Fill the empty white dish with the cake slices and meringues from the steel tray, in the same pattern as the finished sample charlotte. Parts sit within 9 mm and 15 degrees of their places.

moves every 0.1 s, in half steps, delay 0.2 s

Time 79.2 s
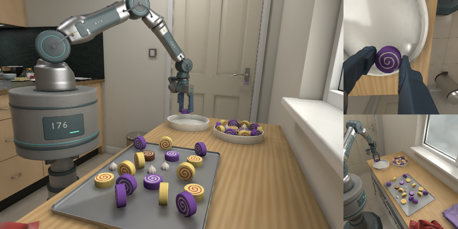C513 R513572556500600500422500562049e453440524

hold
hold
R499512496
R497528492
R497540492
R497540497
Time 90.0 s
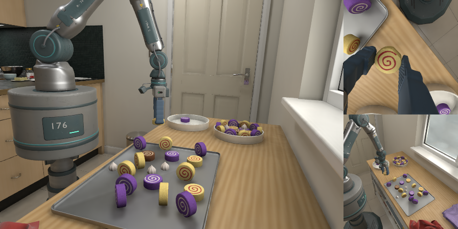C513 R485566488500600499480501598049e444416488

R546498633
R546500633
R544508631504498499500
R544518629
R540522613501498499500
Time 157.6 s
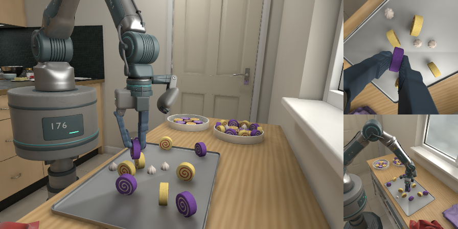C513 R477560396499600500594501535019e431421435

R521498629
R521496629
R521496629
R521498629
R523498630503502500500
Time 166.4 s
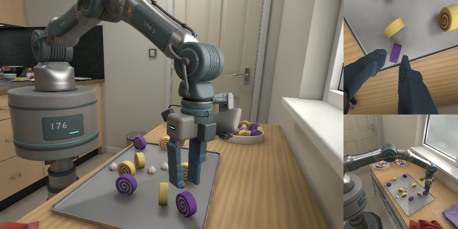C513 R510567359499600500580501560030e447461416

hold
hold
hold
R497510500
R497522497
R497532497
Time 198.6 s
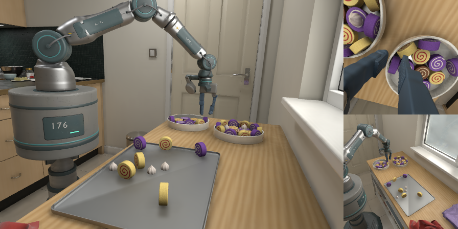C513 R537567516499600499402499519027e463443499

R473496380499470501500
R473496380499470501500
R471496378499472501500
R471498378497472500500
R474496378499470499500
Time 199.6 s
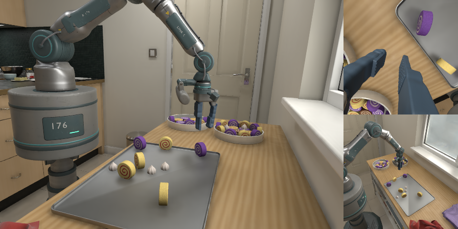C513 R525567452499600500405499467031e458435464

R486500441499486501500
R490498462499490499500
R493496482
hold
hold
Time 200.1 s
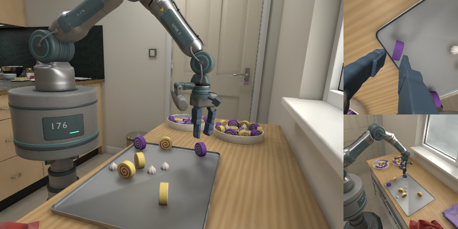C513 R522568435499600500411499454031e456436456

hold
hold
R500510500
R500522500500502500500
R500532500
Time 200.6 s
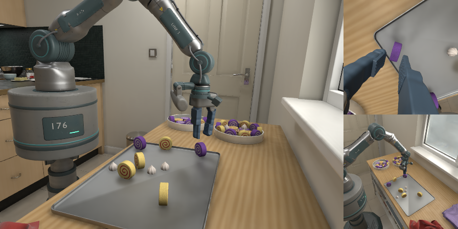C513 R522568435499600500411499454031e457436456

R500532500500502500500
R499528501500502500500
R500522503
R503514503
R506506503500500500491
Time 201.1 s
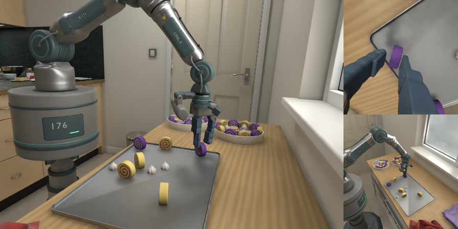C513 R522576435499600500410499456031e460442455

R503500503
R500500503
hold
hold
R497496500
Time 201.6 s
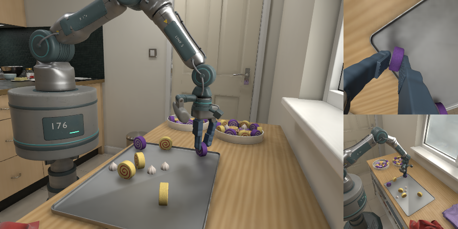C513 R524578435499600500410499456022e461444455

hold
hold
hold
R497498500499500499497
hold
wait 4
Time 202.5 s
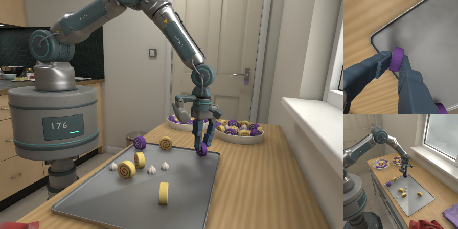C513 R524578435499600499410499456019e461444455

R497488500
R497476503
R499456510
R500442520500498500500
R501432541500494500500
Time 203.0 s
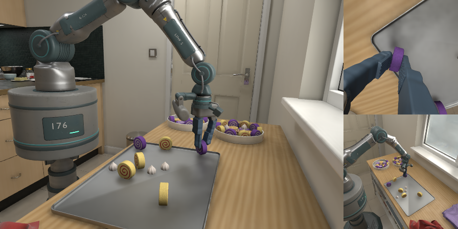C513 R523574436499600499410499456019e459441456

R502436566500492500500
R506450599500488500500
R509468622501486501500
R509484633501484501500
R510492634501486499500
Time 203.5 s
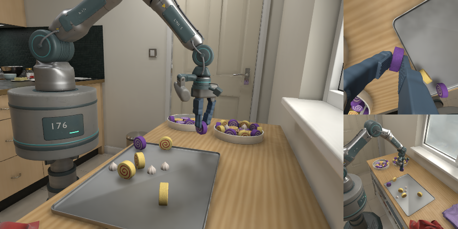C513 R525561456499600499415499448019e456431468

R507496634501486499500
R507498634501484501500
R507498634501484501500
R510498634501484499500
R509496633501484499500
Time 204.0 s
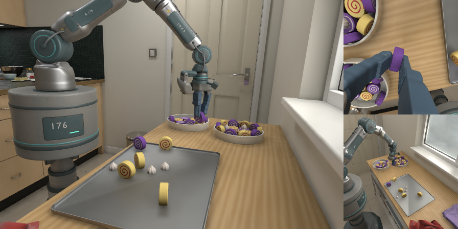C513 R528560490499600499422498437019e457431487

R507496634503484500500
R510498634503484500500
R510498634501484499500
R509500633501484499500
R507500632501486499500
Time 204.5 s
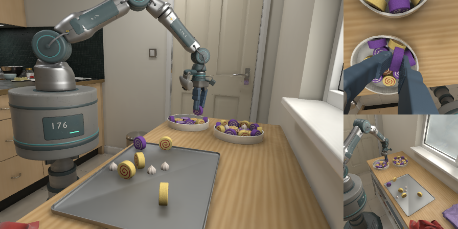C513 R530560525499600499432499426019e458437505

R507502615503488500500
R506502593501490499500
R503502565501492499500
R500500542501494499500
R500498520
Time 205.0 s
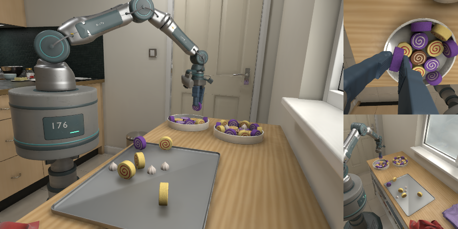C513 R532561552500600498440498420019e458446519

hold
hold
R497496500
hold
hold
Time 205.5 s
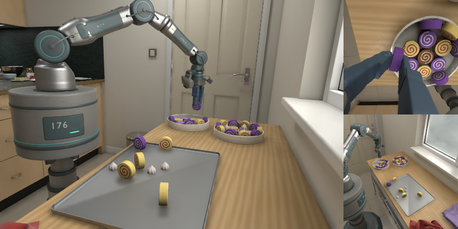C513 R532561555500600499441499419019e458447521

hold
R501518499
R506540494500502500500
R504558496
R500556497
R496542501
R497526500
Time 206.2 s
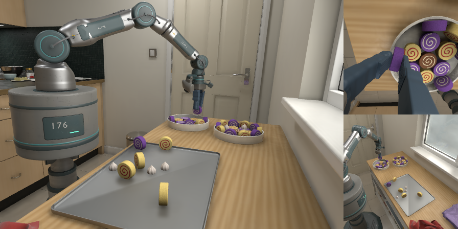C513 R534571554499600499441499420019e461454521

R497514500
R497510500
R499504501
R497502500
R497500500
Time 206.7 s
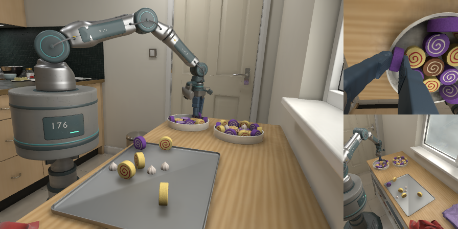C513 R534577554500600499441499420019e462457522

R497500500500500500507
hold
hold
hold
hold
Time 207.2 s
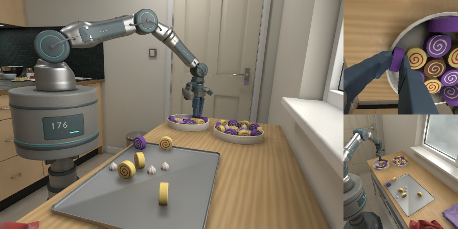C513 R534578554500600499441499420026e463458522

hold
R496494499
R494488497
R494466497
R496448499
R496448493
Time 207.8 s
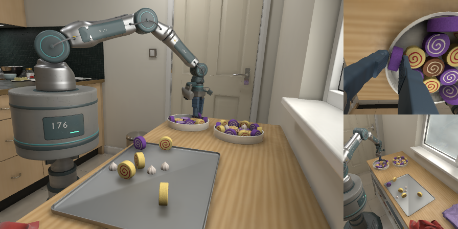C513 R533575553500600499441499420026e462455521

R489464483
R482478462500504500500
R472484441500506500500
R457492412500508500500
R449496393499510501505
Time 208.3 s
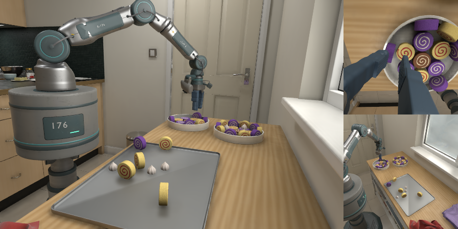C513 R530567546500600500439500421026e459445517

R445498380499510501500
R445498380499510501500
R445498380500510500500
R443496381500510500500
R445496380499512501500
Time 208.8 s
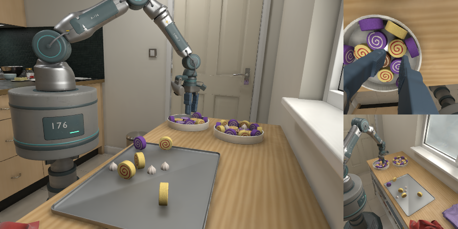C513 R517567516500600500432500426031e455431501

R445498380499512501500
R445498380499510501500
R445498380497510500500
R445498380497510500500
R445498380499510501500
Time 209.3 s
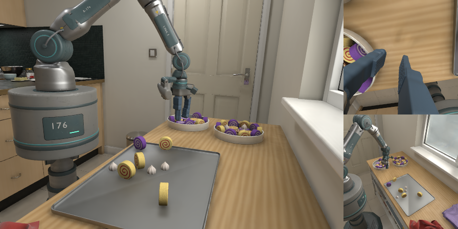C513 R504567485500600500425500433031e450422483

R443496378499512501500
R445496377497512500500
R445498380497510500500
R446498378499510501500
R445498380499510501500
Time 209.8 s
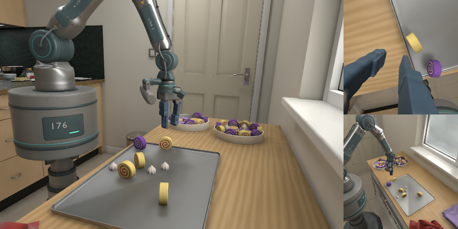C513 R490567454500600501419500441031e444419465

R445498377499510501500
R446498378496510501500
R446500381496510501500
R452500395499510501500
R462500414499508501500
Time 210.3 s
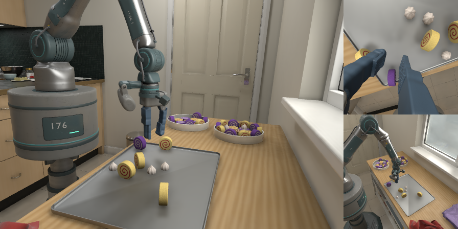C513 R476567423500600500414500449031e437418446

R473498439497506500500
R483498460
R491498480
R496498493
hold
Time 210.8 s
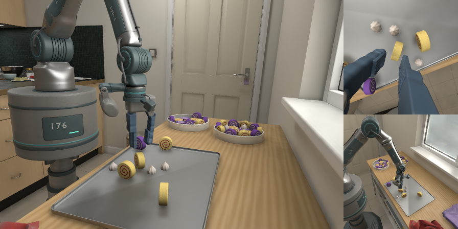C513 R470567408500600500412500453031e432420437

hold
R499510501500502500500
R501522501
R501532501500504500500
R500534500
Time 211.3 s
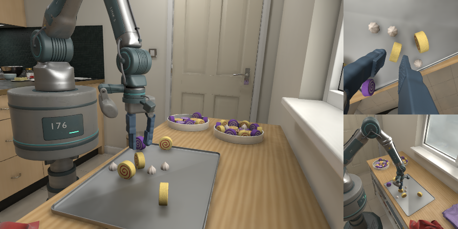C513 R470570408499600500411499454031e434421436

R499530501
R501522501
R504514504
R504508504500500500491
R503502503
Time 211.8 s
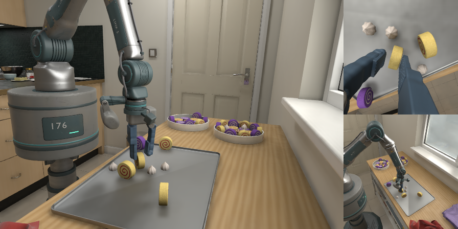C513 R471577408499600500411499455031e438427434

hold
R499498501
hold
hold
hold
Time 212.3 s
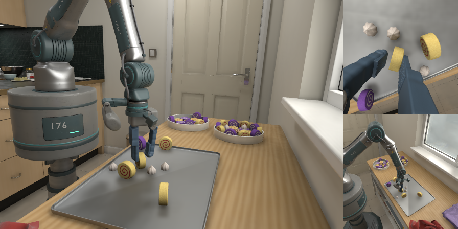C513 R472578409499600500411499455022e438427434

hold
hold
hold
R499498501500500500497
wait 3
R497496500
hold
hold
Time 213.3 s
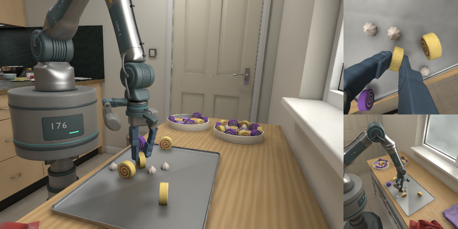C513 R472578409499600500411499455019e438427434

hold
R497490500
R497478500
R497458500
R497442503
R500430508
R504428518500496500500
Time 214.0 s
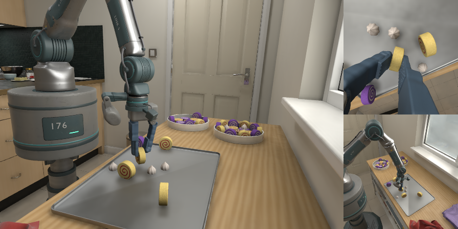C513 R472570409499600500411499455019e435422437

R513448538500492500500
R519474561500486500500
R528494590500480500500
R537498613500476500500
R540498627500474500500
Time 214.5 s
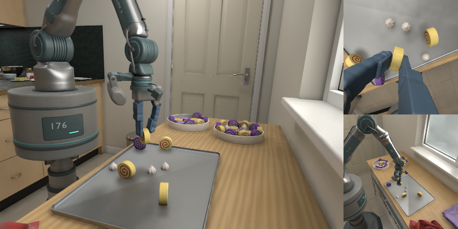C513 R476560421499600499416499446019e433414448

R540496627501474499500
R538498626503474500500
R540498624503474500500
R540498624503474500500
R538498626501474499500
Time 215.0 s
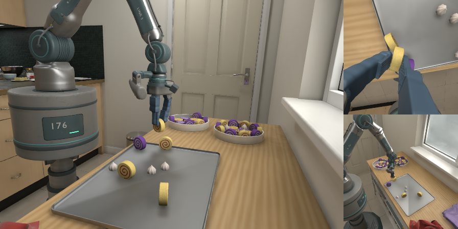C513 R486560453499600499430498428019e439414466

R538498626501474499500
R540498627501474499500
R541496626504474499500
R541496626504474499500
R540498624503474500500
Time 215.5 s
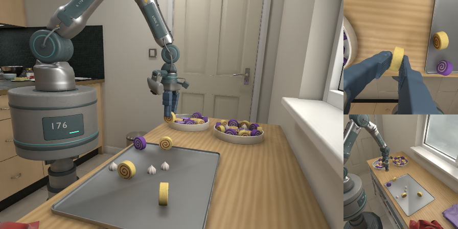C513 R497560486499600498449498414019e444416485

R540498627501474499500
R540498627501474499500
R540496627503472500500
R540498624503472500500
R541498626503474500500
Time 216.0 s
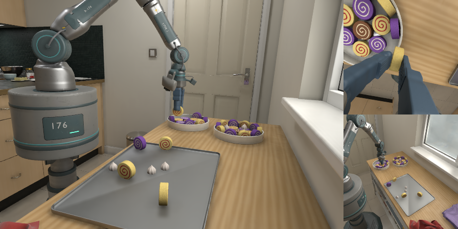C513 R507560518499600498471498404019e448423502

R541500626501474499500
R540502622501474499500
R533502606503478497500
R526502588504482499500
R519502561501486499500
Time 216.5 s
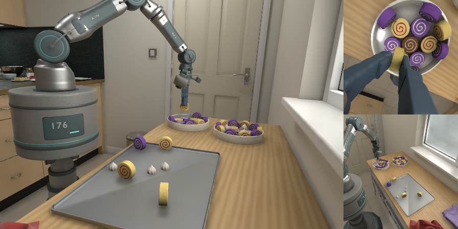C513 R517561549499600498493498400019e451434518

R513502541501492499500
R506498520501496499500
hold
hold
hold
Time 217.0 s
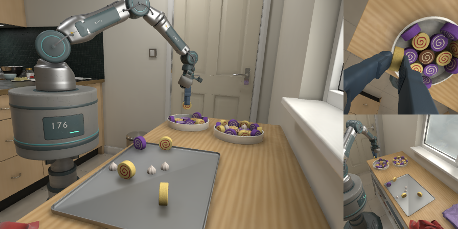C513 R520561559500600499500499400019e453439523

hold
R501518499
R506540497500502500500
R504558496
R501556499
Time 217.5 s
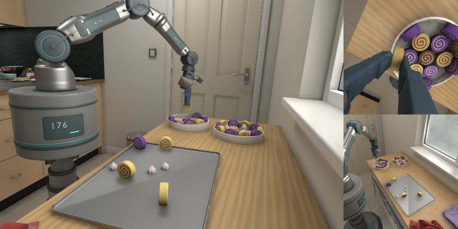C513 R521566558500600499500499400019e454442524

R497542500
R496526501
R496514501
R497510500
R497506500
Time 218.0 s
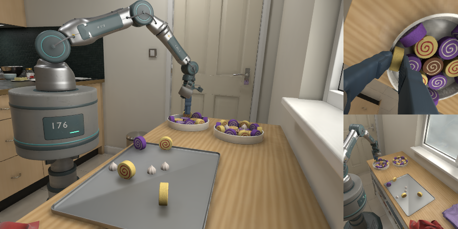C513 R521576558499600499499499400019e457449525

R497504500
hold
R497500500500500500507
hold
hold
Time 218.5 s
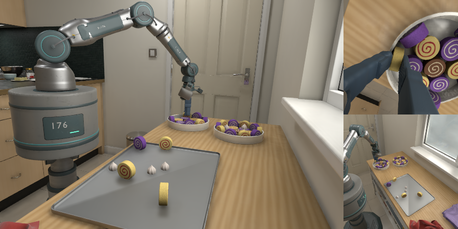C513 R521577558500600499499499400019e457450525

hold
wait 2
R499494499
R499488496
R499466496
R497448497
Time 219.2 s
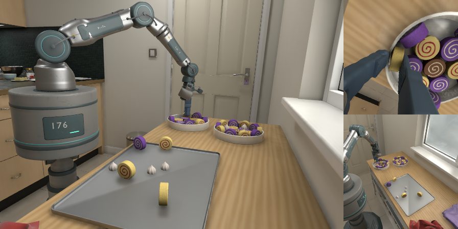C513 R521577558499600499499499400026e457449525

R496448493501502499500
R493464482500504500500
R491478460500510500500
R489486438500514500500
R483492407500522500500
